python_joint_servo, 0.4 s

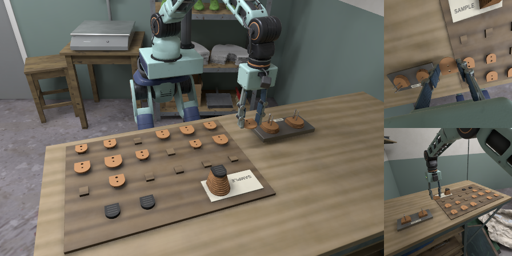R joints -15 46 -8 67 6 67 7, 639 113 934, 1 0 -100, 0 -100 0, 50. Torso joints 314. Base. Camera 1287 -323 1407, -78 29 -56, 33 94 2
arm.servo_j([-0.256, 0.800, -0.133, 1.168, 0.107, 1.174, 0.124])
arm.gripper.move(0.050)
torso.move(0.314)
base.move(0.000, 0.000, 0.000)

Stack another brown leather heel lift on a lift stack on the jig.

arm.servo_j([-0.406, 0.820, -0.119, 1.133, 0.100, 1.188, 0.289])
arm.gripper.move(0.043)
